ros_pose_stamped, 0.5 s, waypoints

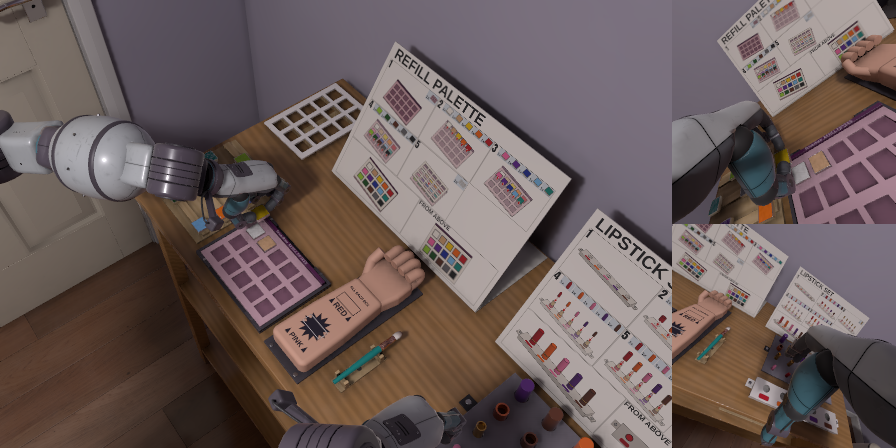R 626 -298 181, 0 0 -100, 100 0 0, 119, tips 21 -14 152, 30 130 154, 6 130 155. L 720 247 40, 9 6 -99, -99 -8 -10, 11, tips 24 -35 134, 27 -77 136, 9 -55 82. Camera 402 -493 1083, 33 49 -81, 83 -55 0
right_pose: {position: {x: 0.6260, y: -0.2984, z: 0.1814}, orientation: {x: 0.707, y: 0.707, z: -0.001, w: 0.001}}
right_gripper: {position: 0.1190}
right_thumb: {thumb_x: 0.0213, thumb_y: -0.0135, thumb_z: 0.1519}
right_index: {index_x: 0.0300, index_y: 0.1295, index_z: 0.1536}
right_middle: {middle_x: 0.0057, middle_y: 0.1302, middle_z: 0.1545}
left_pose: {position: {x: 0.7203, y: 0.2467, z: 0.0403}, orientation: {x: -0.736, y: 0.674, z: -0.014, w: 0.055}}
left_gripper: {position: 0.0106}
left_thumb: {thumb_x: 0.0239, thumb_y: -0.0352, thumb_z: 0.1336}
left_index: {index_x: 0.0266, index_y: -0.0775, index_z: 0.1356}
left_middle: {middle_x: 0.0089, middle_y: -0.0549, middle_z: 0.0818}

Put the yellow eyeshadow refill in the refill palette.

right_pose: {position: {x: 0.6260, y: -0.2986, z: 0.1815}, orientation: {x: 0.707, y: 0.707, z: 0.000, w: 0.000}}
left_pose: {position: {x: 0.7048, y: 0.1636, z: 0.0288}, orientation: {x: -0.736, y: 0.673, z: -0.018, w: 0.075}}
left_gripper: {position: 0.0000}
left_thumb: {thumb_x: 0.0241, thumb_y: -0.0380, thumb_z: 0.1320}
left_index: {index_x: 0.0267, index_y: -0.0738, index_z: 0.1344}
left_middle: {middle_x: 0.0088, middle_y: -0.0545, middle_z: 0.0825}
